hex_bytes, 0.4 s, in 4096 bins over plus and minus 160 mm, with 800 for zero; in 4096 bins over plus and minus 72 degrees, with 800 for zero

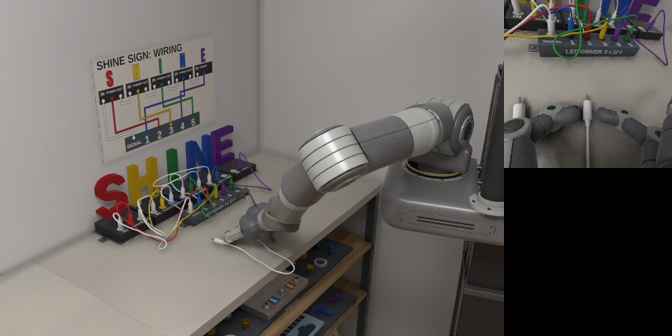R -31 792 1395, -39 56 73, 81 -17 56, 21, tips 0 -23 157, 30 122 160, 0 21 160, -30 124 157. Base. Camera 804, 0 40 92, 100 1 0

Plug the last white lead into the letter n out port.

800800800800800800EB780084A7FD8008008008007BF801800800800800800800
